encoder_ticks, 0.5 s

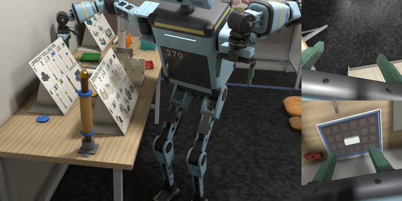R joints 94 115 -90 74 -76 75 -158, 155 -788 126, -1 0 -100, 90 43 -1, 66. L joints 2 130 32 97 126 -88 26, 462 388 363, 0 0 -100, 0 100 0, 110. Torso joints 418. Base. Camera 1661 790 887, -75 -48 -45, -54 84 3
3117,3354,1028,2895,1183,2896,253,66,2070,3522,2411,3152,3478,1049,2338,110,418,0,0,2048

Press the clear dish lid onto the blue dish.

3111,3368,1045,2913,1182,2908,259,66,2070,3522,2411,3153,3478,1049,2338,110,418,0,0,2048
